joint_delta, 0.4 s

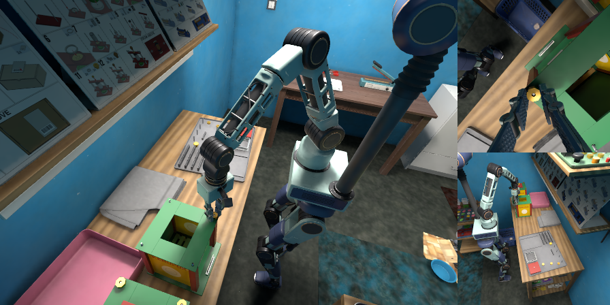R joints -32 26 20 108 -12 48 92, 334 351 237, 0 1 -100, 54 84 0, 22. Torso joints 422. Base. Camera 209 768 928, 16 -71 -68, -96 -28 7

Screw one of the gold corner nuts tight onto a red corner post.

R499500499500501500505514 B500500500
